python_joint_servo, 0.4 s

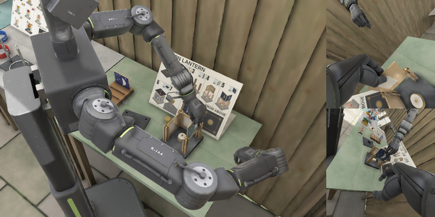R joints 69 61 -84 68 124 -74 -96, 504 -362 1054, 0 0 -100, -3 100 0, 18, tips 12 17 105, 13 61 105, 5 36 62, -8 33 55, -18 33 50. L joints 82 14 -117 89 64 -25 22, 476 -78 997, 3 0 -100, -35 94 -1, 0, tips 13 -32 104, 18 -44 106, 4 -44 105, -10 -43 102, -23 -40 91. Torso joints 917. Base. Camera 18 -743 2020, 27 59 -76, 91 -41 1
right.servo_j([1.198, 1.058, -1.474, 1.180, 2.165, -1.289, -1.673])
right.gripper.move(0.018)
right.move_thumb(0.012, 0.017, 0.105)
right.move_index(0.013, 0.061, 0.105)
right.move_middle(0.005, 0.036, 0.062)
right.move_ring(-0.008, 0.033, 0.055)
right.move_little(-0.018, 0.033, 0.050)
left.servo_j([1.423, 0.252, -2.042, 1.554, 1.116, -0.430, 0.392])
left.gripper.move(0.000)
left.move_thumb(0.013, -0.032, 0.104)
left.move_index(0.018, -0.044, 0.106)
left.move_middle(0.004, -0.044, 0.105)
left.move_ring(-0.010, -0.043, 0.102)
left.move_little(-0.023, -0.040, 0.091)
torso.move(0.917)
base.move(0.000, 0.000, 0.000)

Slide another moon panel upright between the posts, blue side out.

right.servo_j([1.200, 1.060, -1.474, 1.183, 2.165, -1.291, -1.671])
right.move_thumb(0.013, 0.017, 0.105)
left.servo_j([1.266, 0.199, -2.054, 1.370, 1.101, -0.344, 0.296])
left.move_thumb(0.014, -0.047, 0.098)
left.move_index(0.017, -0.033, 0.101)
left.move_middle(0.004, -0.043, 0.104)
left.move_ring(-0.010, -0.042, 0.102)
left.move_little(-0.022, -0.039, 0.090)
torso.move(0.916)
